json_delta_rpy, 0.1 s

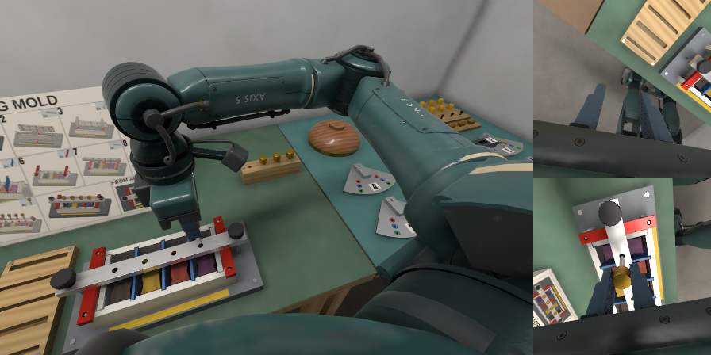R 346 -58 156, 0 -1 -100, -97 24 -1, 21. L 328 310 242, 0 0 -100, 16 -99 0, 42. Base. Camera 99 -44 470, 61 -39 -69, -53 -85 0

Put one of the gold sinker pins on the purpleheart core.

{"right": {"position": {"x": 1.8, "y": 1.3, "z": -2.4}, "rotation": {"roll": 0.3, "pitch": 0.4, "yaw": 0.0}, "grip": 0.00}}
